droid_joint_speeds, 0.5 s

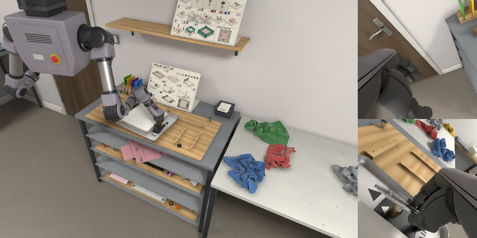R joints -29 13 104 -24 -88 112, 197 -444 83, 0 0 -100, -23 -97 0, 6, tips 15 33 125, 21 54 126, 5 54 126, -11 40 66, -27 38 60. L joints -13 22 131 15 -84 14, 380 329 251, -9 0 -100, -100 0 9, 57, tips 15 -11 124, 24 -82 125, 5 -83 126, -11 -40 66, -27 -38 60. Torso joints 737. Base. Camera -936 -788 1019, 78 14 -61, 20 -98 2

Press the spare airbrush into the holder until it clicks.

[0.00, 0.00, 0.00, 0.00, 0.00, 0.00, 1.00, 0.005, 0.044, -0.023, -0.002, -0.026, -0.011, 0.000, -0.022, -0.013, 0.000, 0.000, -0.008, 0.000, 0.002, -0.008, 0.00, 0.00, 0.00, 0.00, 0.00, 0.00, 0.41, 0.000, 0.000, 0.000, 0.000, 0.000, 0.000, 0.000, 0.000, 0.000, 0.000, 0.000, 0.000, 0.000, 0.000, 0.000, 0.000, 0.000, 0.000, 0.000]
